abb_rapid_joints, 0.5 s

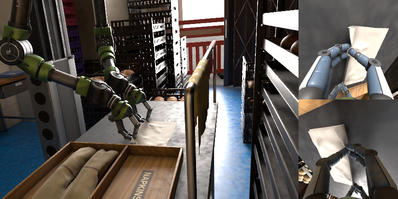R joints -20 -29 92 -71 -21 -97, 350 -179 32, 31 0 -95, -95 7 -31, 0, tips 0 -7 143, 12 3 145, -12 6 144. L joints -59 -13 81 -65 -55 -85, 351 -1 34, 31 0 -95, 95 4 31, 0, tips 0 9 144, 12 -5 145, -12 -4 146. Torso joints 836. Base. Camera 716 -1063 470, -29 91 -29, 96 28 -8
T_ROB_R: MoveAbsJ [-19.7,-28.7,91.8,-70.6,-20.7,-96.6], vmax, fine, tool0;
T_ROB_R: g_MoveTo 0.0;
T_ROB_R: Set_thumb [0.0,-7.4,143.2];
T_ROB_R: Set_index [11.5,3.2,145.4];
T_ROB_R: Set_middle [-11.5,6.4,144.4];
T_ROB_L: MoveAbsJ [-59.0,-12.5,81.4,-65.0,-54.6,-84.7], vmax, fine, tool0;
T_ROB_L: g_MoveTo 0.0;
T_ROB_L: Set_thumb [0.0,8.6,143.7];
T_ROB_L: Set_index [11.5,-4.8,145.5];
T_ROB_L: Set_middle [-11.5,-4.4,145.5];
Set_torso [835.6];
Set_base [0.0,0.0,0.0];

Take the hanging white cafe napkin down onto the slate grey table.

T_ROB_R: MoveAbsJ [-24.5,-31.3,91.0,-79.8,-23.9,-84.4], vmax, fine, tool0;
T_ROB_R: Set_thumb [0.0,-0.2,139.9];
T_ROB_R: Set_index [11.5,-4.4,141.8];
T_ROB_R: Set_middle [-11.5,1.6,142.3];
T_ROB_L: MoveAbsJ [-64.7,-13.8,80.7,-65.4,-58.4,-79.9], vmax, fine, tool0;
T_ROB_L: g_MoveTo 0.4;
T_ROB_L: Set_thumb [0.0,-0.3,139.9];
T_ROB_L: Set_index [11.5,2.3,142.4];
T_ROB_L: Set_middle [-11.5,3.2,141.8];
Set_base [-0.1,0.0,0.0];
